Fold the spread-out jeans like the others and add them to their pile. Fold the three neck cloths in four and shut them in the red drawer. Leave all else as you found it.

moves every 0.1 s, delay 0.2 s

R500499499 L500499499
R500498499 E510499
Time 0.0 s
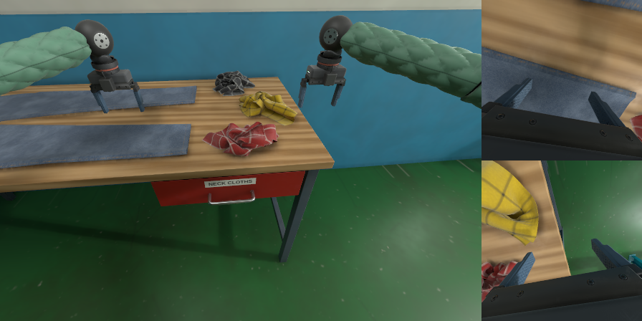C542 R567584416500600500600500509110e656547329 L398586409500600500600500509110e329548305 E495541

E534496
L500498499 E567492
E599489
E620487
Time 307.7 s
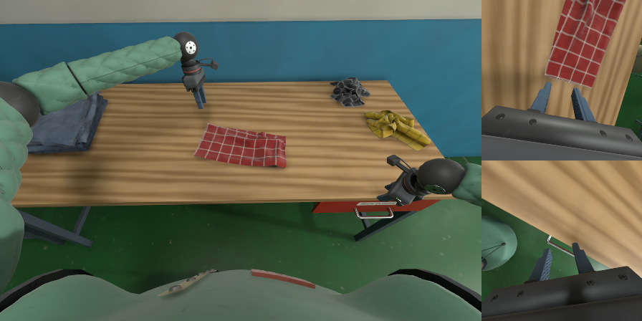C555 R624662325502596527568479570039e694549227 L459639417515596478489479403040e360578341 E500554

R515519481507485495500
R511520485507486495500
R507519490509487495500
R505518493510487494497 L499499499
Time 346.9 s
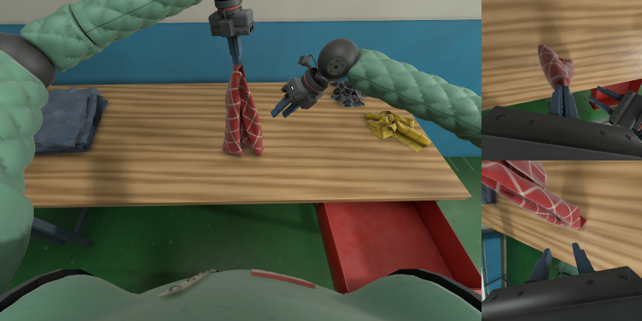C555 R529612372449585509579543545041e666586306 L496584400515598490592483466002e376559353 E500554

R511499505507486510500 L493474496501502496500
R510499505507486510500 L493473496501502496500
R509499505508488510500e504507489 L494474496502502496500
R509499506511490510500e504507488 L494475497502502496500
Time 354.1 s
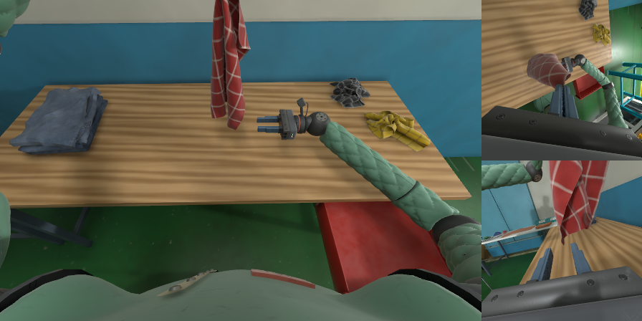C555 R512632382400499499499501600036e645641283 L487532396542591500579464451002e365542347 E500554

R475498498e485504514
R477499498e485505513
R479498498e485505512
R481498498e486505511
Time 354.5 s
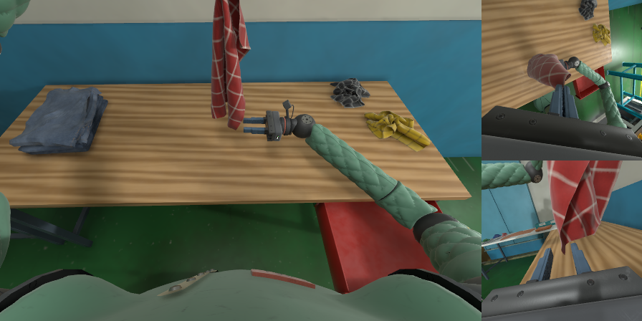C555 R500633381400496499499500600036e638646286 L487533396542591500579464451002e366543346 E500554

R486499498e489504509
R491499499
R496498499
hold
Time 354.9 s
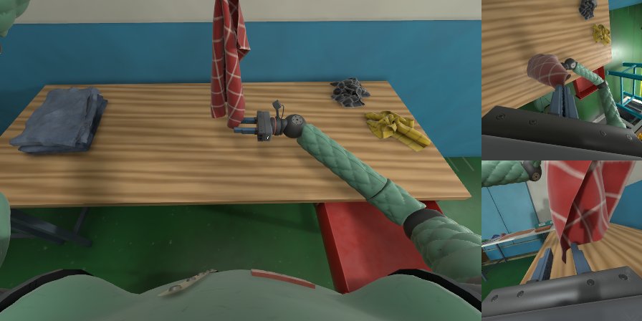C555 R492632381400496499499500600036e634647290 L487532396542591500579464451002e366542346 E500554

hold
R500499499500500500481
R499499499
hold
hold
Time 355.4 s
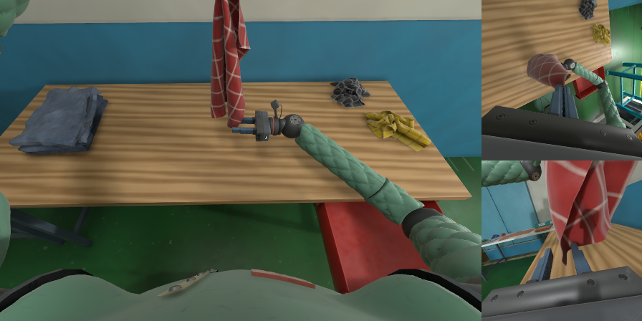C555 R491632381400496499499500600036e633647290 L487532396542591500579464451002e366542346 E500554

hold
hold
R500498499500500500483
hold
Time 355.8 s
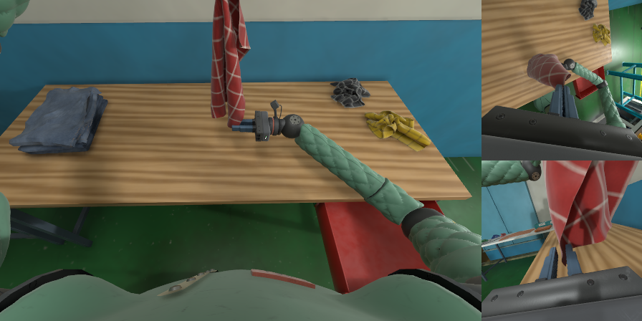C555 R491632381400496499499500600017e633647290 L487532396542591500579464451002e366542346 E500554

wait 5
R500499499
hold
R501499499
hold
hold
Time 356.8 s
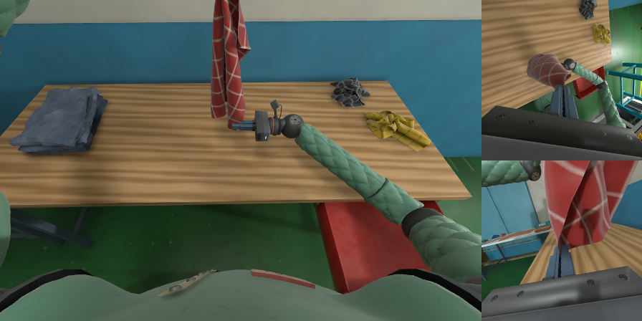C555 R491632381400496499499500600002e633647291 L487532396542591500579464451002e366542346 E500554

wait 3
R508493499500500496500 L492501499501503499500
R517487500501500492500 L484504499503505497500
R527480502501500488500 L475507498504507496500
R533474503500500485500e537451518 L469511498505509495500
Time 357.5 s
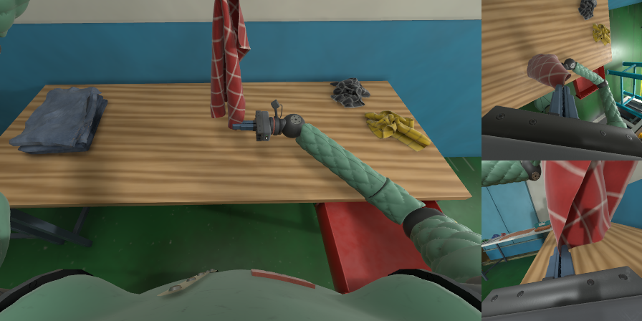C555 R492631381400498499499500600002e635645291 L486533396542591500578464449002e364543346 E500554

R533471503500500484500e536446519 L469513498505510495500
R530470503500500484500 L471515498505510495500
R526469503500500483500 L474516499505509495500
R520470502500499483500 L478516499506508494500
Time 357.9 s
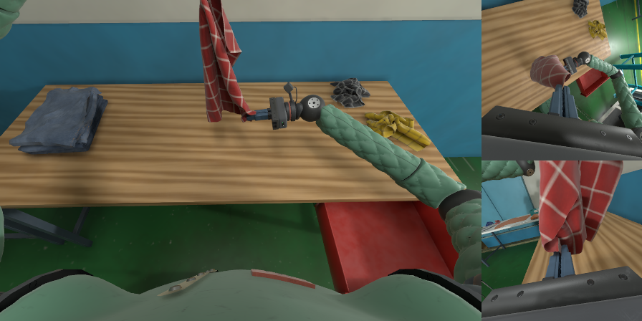C555 R506622382402519499499500600002e651625297 L475538396549587501568462438002e354551338 E500554

R517469503501499483500 L480519498507508494500
R515467502501500483500 L480521498507508493500
R515467502500500483500e504461521 L481522498506508493500
R515465502500500483500e500461523 L482524498506508493500
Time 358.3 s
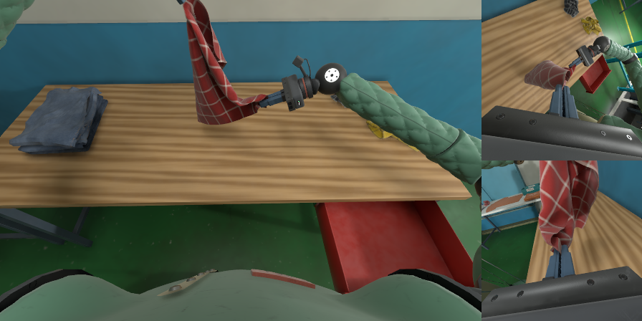C555 R515609384410543499499500600002e660605304 L464546396556583502556463426002e344561329 E500554

R513466501500500483500e496466523 L484524498507508493500
R513465502500500483500e493468524 L485525497507507493500
R511465502500500484500e491469524 L487526497506507493500
R510463502500500483500e488468526 L489527497507508493500
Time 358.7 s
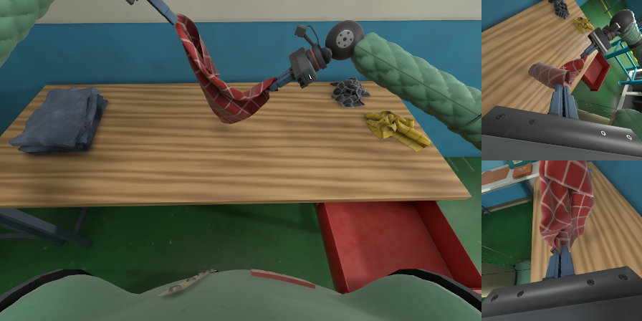C555 R521596385422562500499500600002e662587311 L457555396564577502544465417002e336571319 E500554

R508464502500499483500e485468527 L493526497507508493500
R507462502500499483500 L496526497507507493500
R505461502500500483500 L501527498507506493500
R502459502501500483500 L507528497507506492500
